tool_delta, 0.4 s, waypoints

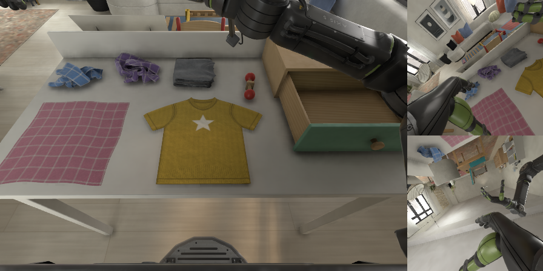R -80 69 465, -36 -46 81, -93 18 -31, 96, tips 15 -12 123, 21 106 124, 4 106 125, -13 107 122, -28 104 102. L -349 142 352, 0 100 0, 0 0 -100, 96, tips 15 12 123, 21 -106 124, 4 -106 125, -13 -107 122, -28 -104 102. Base. Head 0 54. Camera 1373, 0 81 59, 100 0 0

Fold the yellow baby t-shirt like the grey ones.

R605560418514594557500t500500500r500500500 L501500500 B500500500
